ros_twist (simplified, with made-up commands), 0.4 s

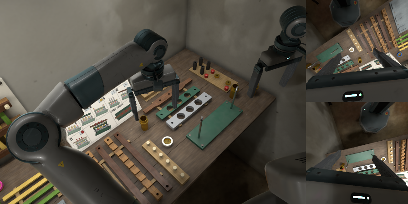R 449 -267 389, 0 0 -100, 0 100 0, 128. L 502 146 398, 0 0 -100, 0 100 0, 128. Base. Camera 25 287 997, 64 -18 -75, -34 -94 -6

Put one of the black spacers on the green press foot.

right_twist: {linear: {x: -0.001, y: -0.001, z: -0.035}, angular: {x: 0.00, y: 0.00, z: 0.00}}
right_gripper: {position: 0.128}
left_twist: {linear: {x: -0.001, y: -0.001, z: -0.036}, angular: {x: 0.00, y: 0.00, z: 0.00}}
left_gripper: {position: 0.128}
cmd_vel: {linear: {x: 0.000, y: 0.000}, angular: {z: 0.000}}
